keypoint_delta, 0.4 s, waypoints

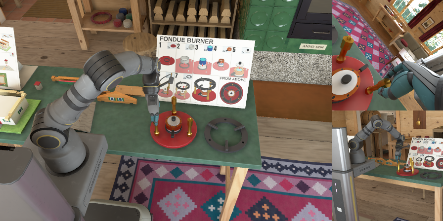R -64 828 703, 0 100 1, -1 1 -100, 13, tips 12 22 104, 14 56 106, 5 37 53. Base. Camera 936, -2 74 67, 100 3 0

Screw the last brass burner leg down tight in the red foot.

R501499501476501482522500514t501501500i499499500m500499507 B500500500
